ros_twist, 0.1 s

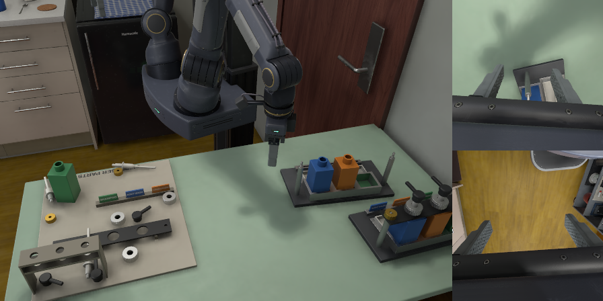R 250 -279 305, 0 0 -100, 0 100 0, 110. L 37 570 160, -2 -2 -100, -61 -79 3, 70. Base. Camera 510 1196 775, -37 -69 -62, -88 47 1

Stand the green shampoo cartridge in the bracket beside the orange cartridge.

right_twist: {linear: {x: 0.000, y: 0.000, z: 0.000}, angular: {x: 0.00, y: 0.00, z: 0.00}}
right_gripper: {position: 0.110}
left_twist: {linear: {x: 0.212, y: -0.100, z: 0.003}, angular: {x: -0.05, y: 0.00, z: -0.62}}
left_gripper: {position: 0.070}
cmd_vel: {linear: {x: 0.000, y: 0.000}, angular: {z: 0.00}}
